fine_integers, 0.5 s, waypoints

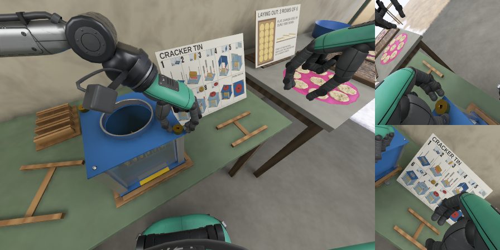R 363 -290 301, 0 0 -100, 88 48 0, 31, tips 15 24 124, 23 70 125, 7 70 125, -10 40 66, -22 39 59. L 355 -19 211, 0 0 -100, -1 100 0, 30, tips 16 -24 124, 24 -68 125, 6 -69 125, -10 -40 65, -21 -39 57. Base. Head -7 42. Camera 151 -10 475, 62 -9 -78, -12 -99 2
36341,-29046,30064,-16018,-26999,-64,3066,1507,2433,12442,2349,7005,12508,651,6993,12526,-989,3990,6594,-2176,3876,5913,35548,-1904,21090,212,-31370,52,2966,1584,-2392,12450,2410,-6845,12508,646,-6872,12502,-961,-3999,6459,-2135,-3902,5722,0,0,0,-1219,7372

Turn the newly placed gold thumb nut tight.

36336,-29036,30072,-16019,-26998,-63,3068,1518,2416,12445,2347,7009,12506,649,6996,12523,-991,3993,6609,-2127,3890,5859,35462,-1845,21081,-124,-31375,47,2100,1455,-2469,12463,2411,-6062,12512,608,-5951,12506,-1045,-3995,6640,-2112,-3930,5926,-15,13,3,-1215,7346
